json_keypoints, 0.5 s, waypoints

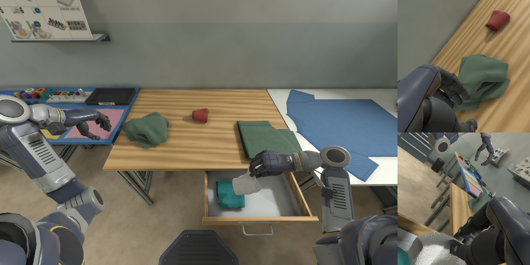R 348 -211 247, 7 45 -89, 12 88 46, 2, tips 19 34 125, 21 53 126, 4 50 125, -13 47 122, -28 49 109. L 461 365 354, 8 -4 -100, -90 42 -9, 30, tips 14 -25 124, 21 -69 125, 4 -69 125, -13 -70 122, -28 -72 109. Base. Head 0 49. Camera 111 0 756, 66 0 -75, 0 -100 0
{"right": {"points": [340.0, -265.0, 353.4, 346.5, -220.2, 241.7, 349.1, -201.1, 251.7], "thumb": [19.0, 34.4, 125.4], "index": [20.7, 52.7, 126.3], "middle": [4.4, 49.5, 124.5], "ring": [-12.9, 47.1, 121.8], "little": [-27.6, 48.9, 109.3]}, "left": {"points": [450.7, 370.0, 473.2, 438.1, 375.8, 351.5, 482.9, 354.9, 356.0], "thumb": [14.5, -24.5, 123.9], "index": [21.1, -69.2, 125.3], "middle": [3.6, -68.9, 124.9], "ring": [-12.7, -70.0, 121.7], "little": [-27.9, -72.0, 109.4]}, "base": [0.0, 0.0, 0.000], "head": [0.002, 0.852]}

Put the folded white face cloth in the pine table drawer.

{"right": {"points": [336.0, -266.6, 295.9, 339.8, -219.3, 185.2, 341.2, -201.7, 194.6], "thumb": [20.2, 73.8, 106.0], "index": [18.9, 29.0, 115.7], "middle": [4.8, 41.8, 120.1], "ring": [-12.8, 46.9, 121.7], "little": [-27.5, 48.7, 109.3]}, "left": {"points": [450.4, 370.4, 473.5, 437.8, 376.2, 351.7, 482.7, 355.3, 356.2], "thumb": [14.6, -24.3, 123.9], "middle": [3.7, -69.0, 124.8], "little": [-27.9, -72.2, 109.4]}, "head": [0.001, 0.852]}
